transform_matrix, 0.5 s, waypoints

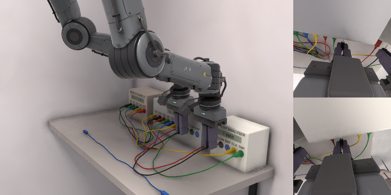R 450 -143 71, 10 0 -100, 7 -100 1, 10. L 441 -3 74, 10 1 -100, 6 -100 0, 10. Base. Camera -226 -906 476, 49 84 -25, 87 -50 1
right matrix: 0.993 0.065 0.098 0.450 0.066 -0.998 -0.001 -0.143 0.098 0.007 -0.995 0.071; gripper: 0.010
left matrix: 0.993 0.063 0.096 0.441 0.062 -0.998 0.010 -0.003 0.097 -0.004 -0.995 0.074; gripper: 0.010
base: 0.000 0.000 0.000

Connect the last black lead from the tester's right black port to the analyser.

right matrix: 0.993 0.065 0.103 0.455 0.065 -0.998 0.007 -0.144 0.103 0.000 -0.995 0.068; gripper: 0.000
left matrix: 0.993 0.067 0.097 0.445 0.067 -0.998 0.009 -0.003 0.097 -0.002 -0.995 0.067; gripper: 0.000
